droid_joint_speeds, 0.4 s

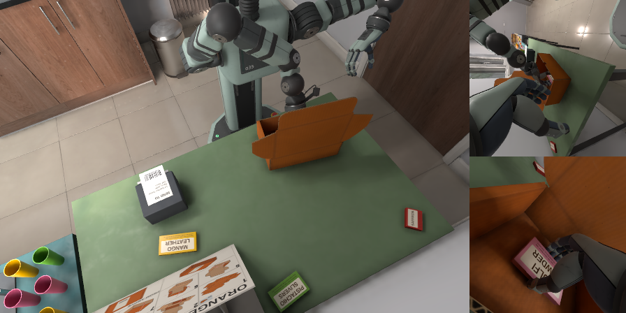R joints 143 -8 55 112 54 -3 33, 456 14 17, 1 0 -100, 99 -15 1, 53, tips 12 5 104, 18 70 106, 3 70 105, -10 70 102. L joints 160 86 70 131 72 -39 -123, 356 261 155, 51 -1 -86, 1 100 0, 60, tips 12 -3 104, 18 -76 105, 3 -75 105, -11 -76 102. Torso joints 517. Base. Camera 894 -317 821, -50 11 -86, 35 93 -9

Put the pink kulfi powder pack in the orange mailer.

[0.01, 0.01, 0.00, 0.02, 0.00, 0.01, 0.01, 0.53, 0.000, 0.000, 0.000, 0.000, 0.000, 0.000, 0.000, 0.000, 0.000, 0.000, 0.000, 0.000, 0.00, 0.00, 0.00, 0.00, 0.00, 0.00, 0.00, 0.26, 0.000, 0.000, 0.000, 0.000, 0.000, 0.000, 0.000, 0.000, 0.000, 0.000, 0.000, 0.000, 0.000, 0.000, 0.000, 0.000]
